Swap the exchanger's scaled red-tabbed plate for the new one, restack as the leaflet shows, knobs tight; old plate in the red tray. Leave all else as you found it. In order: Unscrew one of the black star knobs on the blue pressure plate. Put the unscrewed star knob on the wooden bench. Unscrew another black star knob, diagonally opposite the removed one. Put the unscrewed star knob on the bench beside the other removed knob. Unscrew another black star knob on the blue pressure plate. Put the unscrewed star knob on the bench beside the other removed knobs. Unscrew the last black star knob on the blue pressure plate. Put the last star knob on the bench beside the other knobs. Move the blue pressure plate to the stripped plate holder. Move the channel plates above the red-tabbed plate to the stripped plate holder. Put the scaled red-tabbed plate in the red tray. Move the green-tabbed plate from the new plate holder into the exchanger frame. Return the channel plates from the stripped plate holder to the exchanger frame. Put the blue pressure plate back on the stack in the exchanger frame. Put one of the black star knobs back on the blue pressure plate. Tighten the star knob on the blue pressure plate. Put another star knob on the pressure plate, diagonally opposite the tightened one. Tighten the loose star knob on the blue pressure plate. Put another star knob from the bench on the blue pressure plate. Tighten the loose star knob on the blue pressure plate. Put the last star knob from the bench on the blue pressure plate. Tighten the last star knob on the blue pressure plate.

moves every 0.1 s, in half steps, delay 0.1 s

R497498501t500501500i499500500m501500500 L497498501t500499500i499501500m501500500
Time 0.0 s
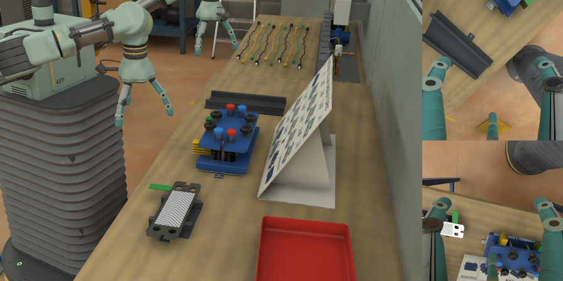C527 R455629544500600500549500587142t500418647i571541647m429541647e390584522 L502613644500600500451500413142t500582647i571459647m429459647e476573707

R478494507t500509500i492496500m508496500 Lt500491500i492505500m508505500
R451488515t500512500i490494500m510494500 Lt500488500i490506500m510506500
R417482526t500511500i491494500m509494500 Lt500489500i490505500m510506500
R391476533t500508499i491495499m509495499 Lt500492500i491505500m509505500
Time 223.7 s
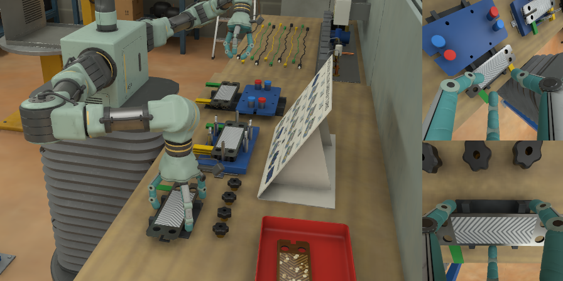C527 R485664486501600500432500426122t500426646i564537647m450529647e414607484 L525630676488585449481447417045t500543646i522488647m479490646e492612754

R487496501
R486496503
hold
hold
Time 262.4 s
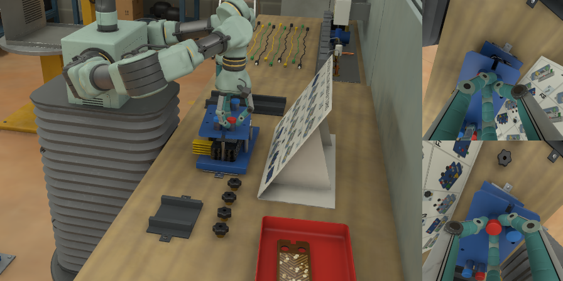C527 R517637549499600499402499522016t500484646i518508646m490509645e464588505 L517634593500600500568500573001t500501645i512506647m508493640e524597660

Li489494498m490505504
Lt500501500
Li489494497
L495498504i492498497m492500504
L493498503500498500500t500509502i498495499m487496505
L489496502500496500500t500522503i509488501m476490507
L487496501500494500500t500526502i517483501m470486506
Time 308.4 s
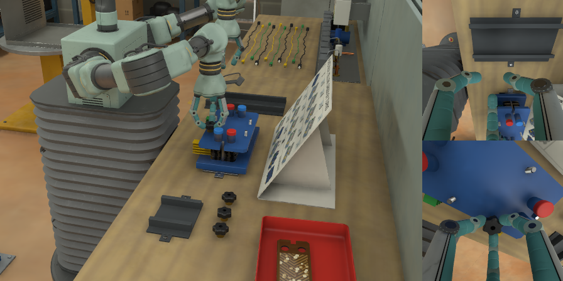C527 R502646564502600496462497407027t500479646i519510646m482513645e466589506 L514629649500600500596500529043t500529647i526485646m475485646e519593715

R498496503503648492500
R496496502503648492500i461481468m534475472
R498496503503648492500
R498496503503648492500
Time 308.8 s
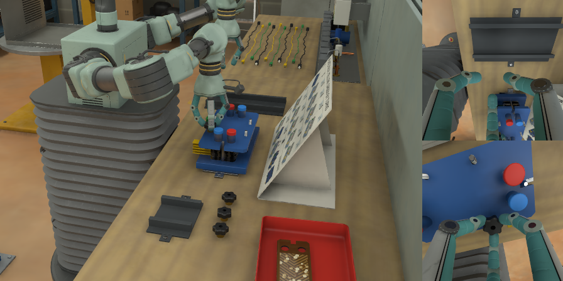C527 R502646564502600496406500466027t500479646i520509646m482513645e467593505 L514629648500600500596500529043t500529647i526485646m475485646e519593715

R498496503502648494500i460482468m533475473
R498496503502648494500
R498496503503648492500
R498496503503648492500
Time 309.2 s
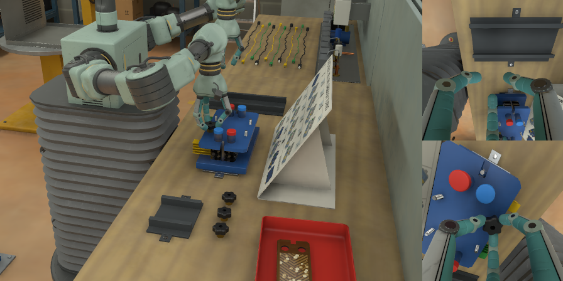C527 R502646564501600496412503547027t500478646i519510646m482512645e468597505 L514629648500600500596500529043t500529647i526485646m475485646e519593715

R498496503501650491500
R499496504502650494500
R499496504502648494500
R501496503502640494500
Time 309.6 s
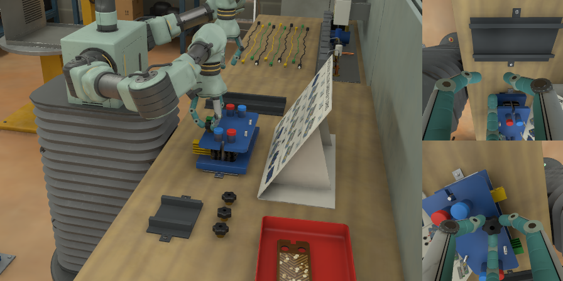C527 R502646564502600496476504597027t500478646i518510646m481511645e470602505 L514629649500600500596500529043t500529647i526485646m475485646e519593715

R501496503502602494500
hold
R501496503499520497500
hold
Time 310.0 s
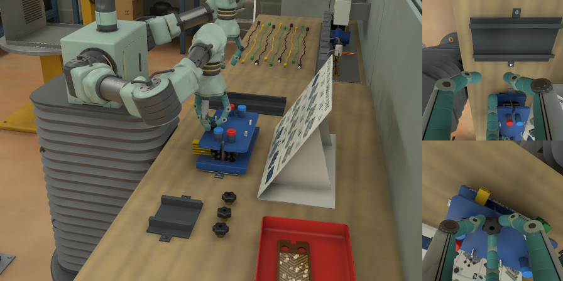C527 R502647564502600496530503595027t500478646i518510645m480511645e471605506 L514629649500600500596500529043t500529647i526485646m475485646e519593715

hold
hold
R501492503t500517492i479489488m520487489
R501486503500496500500t500500499i499500500m501500500
R501482503499476502500t500499500i501501500m499501500
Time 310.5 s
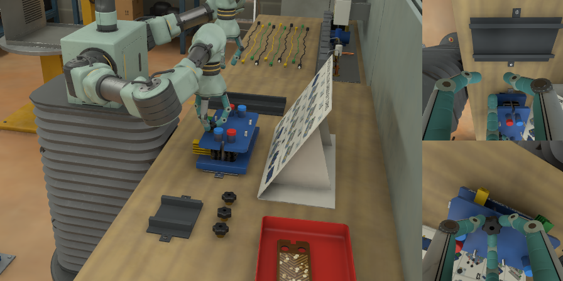C527 R502646564502600496531503595028t500477646i518510645m480511646e471605506 L514629649500600500596500529043t500529647i526485646m475485646e519593715

R500478500499450502500t500498500i502502500m498501500
R499482502498410503500t500498499i502501499m497502499
R497488501497382505500t500496500i504502500m496503500
R497496501496362507500t500496500i505502500
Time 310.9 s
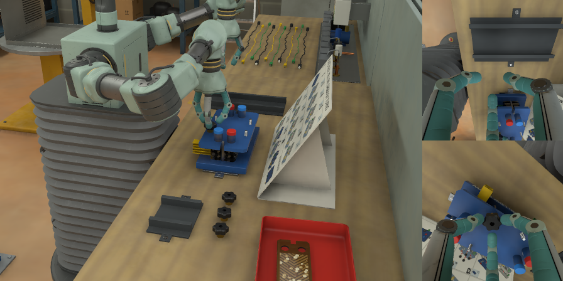C527 R502644564502600496501504600035t500474646i521512646m477512646e470600506 L514629649500600500596500529043t500529647i526485646m475485646e519593715

R497498501496354507500i504502501m498502501
R497498501498352506500
R497498501498352506500t500499500
R497498501498352506500i501501500
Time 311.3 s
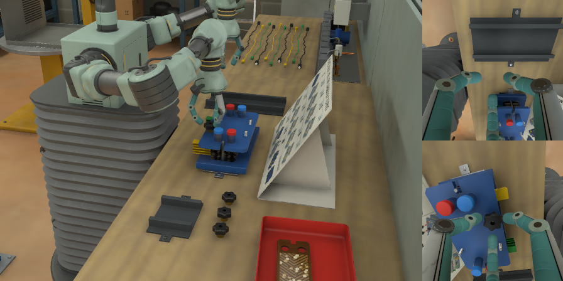C527 R502644564502600495428505569043t500471646i525514646m475515646e468595506 L514629649500600499596500529043t500529647i526485646m475485646e519593715

R497496501497352505500
R497496501496352507500
R497496501496352507500
R499498502496352507500
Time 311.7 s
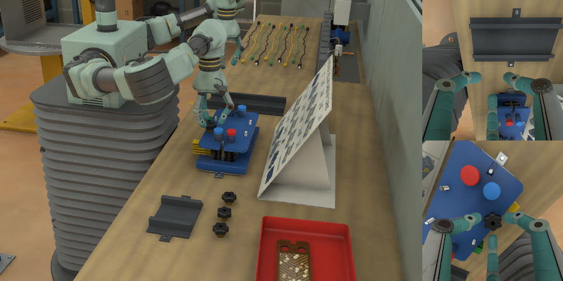C527 R502644564502600495400502493044t500470646i526515646m474515647e467591506 L514629649500600500596500529043t500529647i526485646m475485646e519593715

R499498502497350508500
R500498500498350506500
R498498499497352508500
R498498499498352506500
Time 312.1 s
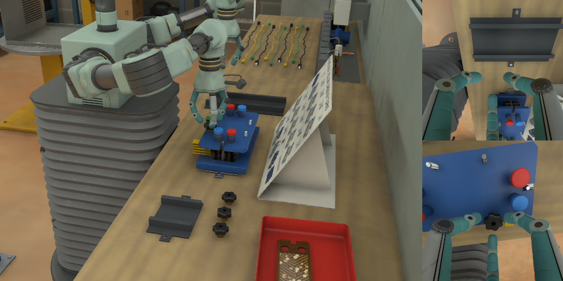C527 R502644564502600495439498421044t500470646i526515646m474515647e465587507 L514629649500600499596500529043t500529647i526485646m475485646e519593715

R497498501496352507500
R497496501497352505500
R497496501497352505500
R497496501497352508500
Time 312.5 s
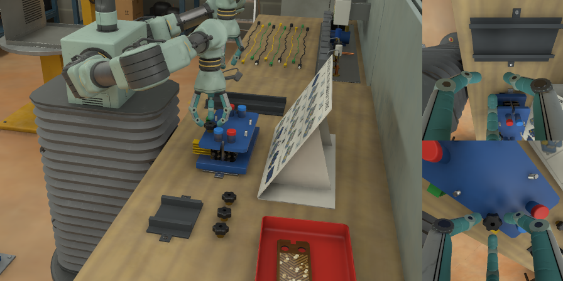C527 R502644564502600495517495402044t500470646i526515646m474515647e464584507 L514629649500600500596500529043t500529647i526485646m475485646e519593715

R497498501497352508500
R499502502497352508500
R499504502497350508500
R499512502496350507500
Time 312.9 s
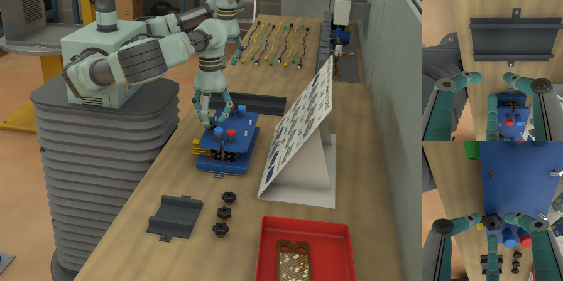C527 R502644564502600495585496447044t500470646i526515646m474515647e463582508 L514629649500600499596500529043t500529647i526485646m475485646e519593715

R497514501497358505500
R497512501498398503500
hold
R497500501499480502500
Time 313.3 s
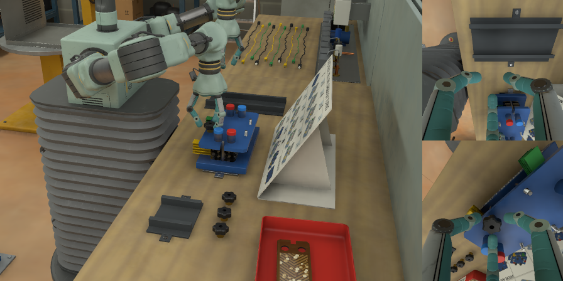C527 R502646564502600495599498517044t500470646i526515646m474515647e463581508 L514629649500600499596500529043t500529647i526485646m475485646e519593715

hold
hold
hold
Rt500504500i496498500m504497500
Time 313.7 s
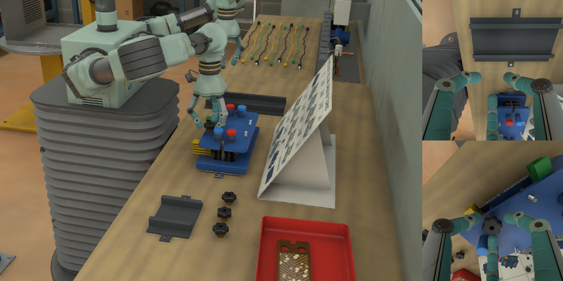C527 R502646564502600495598499521044t500470646i526515646m474515647e463581508 L514629649500600499596500529043t500529647i526485646m475485646e519593715

hold
R498498499501502498500t500504500i496498500m504497500
Rt500504500i496497500m504498500
Rt500504500i496497500m505498500
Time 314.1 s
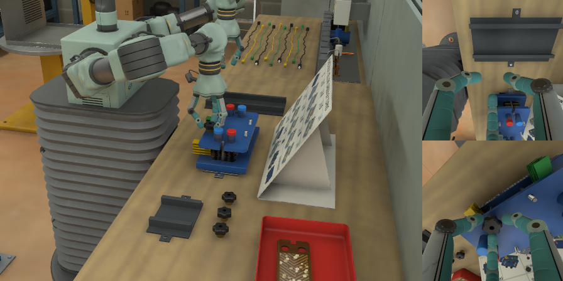C527 R502646564502600495598499521034t500475646i522513646m478512647e463581508 L514629649500600499596500529043t500529647i526485646m475485646e519593715

R497498501500504500500t500504500m501500500
R499498502500524500500t500501500i499500500m501499500
R499498502501550498500t500512494i485491492m517490491
R499498502502588497500t500523488i471484481m530482480
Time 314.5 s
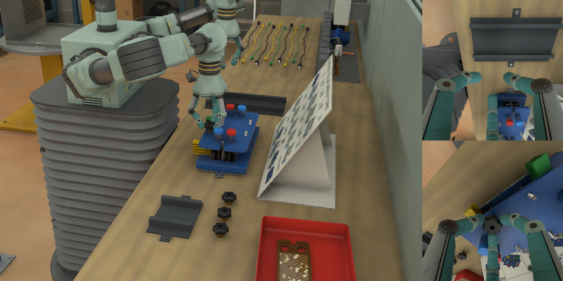C527 R502646564502600495599498510030t500476647i520511646m480512647e463581508 L514629649500600499596500529043t500529647i526485646m475485646e519593715

R499498502503618495500t500524488m530482480
R498496503503638492500m528482481
R499498502503646492500t500525486i469484478m531479477
R498496503503648492500t500528484i466481475m534478473
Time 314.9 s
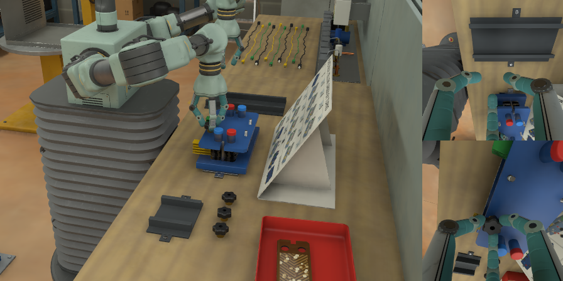C527 R502647564502600495582496444028t500478646i518511646m481512646e464584507 L514629649500600500596500529043t500529647i526485646m475485646e519593715

R499496502504648493500t500530482i463479471m537476469
R499496502503648492500i463479470
R499496502503648492500
R498496503503648492500
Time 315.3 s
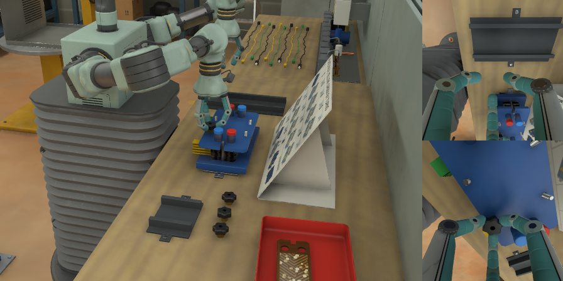C527 R502647564501600495514495401027t500479645i518511646m481512646e465587507 L514629649500600500596500529043t500529647i526485646m475485646e519593715

R496496502503650492500
R498496503503650492500
R498496503503650492500
R498496503503648492500
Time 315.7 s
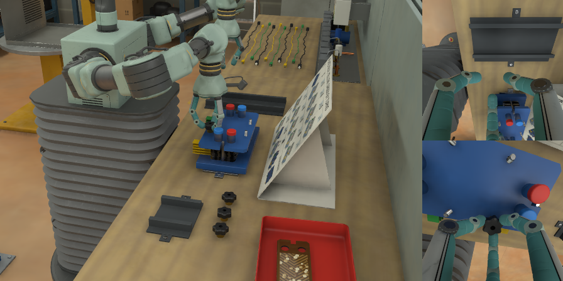C527 R502647564501600496435498424027t500479645i520510646m483513645e466591506 L514629649500600500596500529043t500529647i526485646m475485646e519593715

R499496502503648492500
R499496502503648492500i461481469m534475471
R498496503503648492500
R498496503501650491500
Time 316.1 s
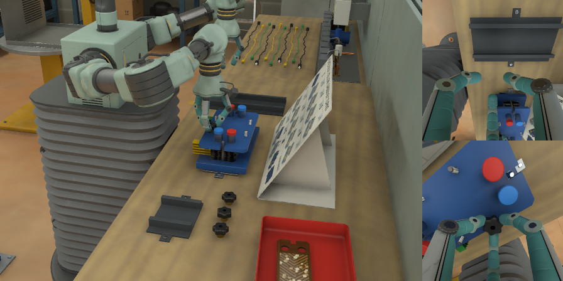C527 R502647564502600496400501497027t500478645i520510646m483512645e467595505 L514629649500600500596500529043t500529647i526485646m475485646e519593715

R498496503503648492500
R498496503502648494500
R498496503502648494500
R498496503502650494500
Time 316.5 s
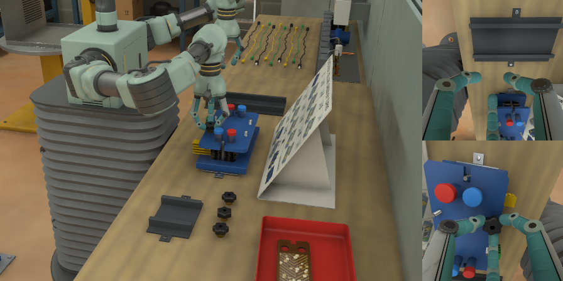C527 R502647564502600496430504572027t500478646i520509646m483512645e469599505 L514629649500600500596500529043t500529647i526485646m475485646e519593715

R499496502500650493500i461483469m534475472
R499496502501650491500
R499496502501648491500
R499496502503648492500
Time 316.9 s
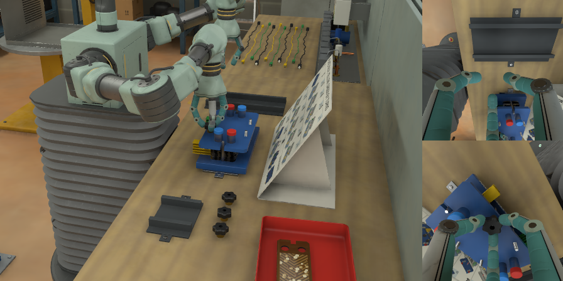C527 R502647564502600496507504600027t500478646i520509645m483512645e471604506 L514629649500600500596500529043t500529647i526485646m475485646e519593715

R498496503502642494500
R496496502502604497500i459486470m531472472
R495496504501560498500i456489469m528470473
Rt500531481i458493471m527466471
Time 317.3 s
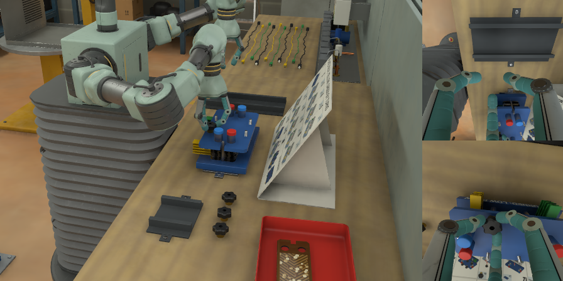C527 R502647564502600496565502576027t500478646i520502644m487518645e472608506 L514629649500600500596500529043t500529647i526485646m475485646e519593715

Ri458496472m526463471
hold
Rt501531481i458498473m525461470
Rt500517492i475495487m519478486
Rt500501500i500499500m501500500
Rt500499500i501501500m499501500
Rt500498500i501502500m497501500
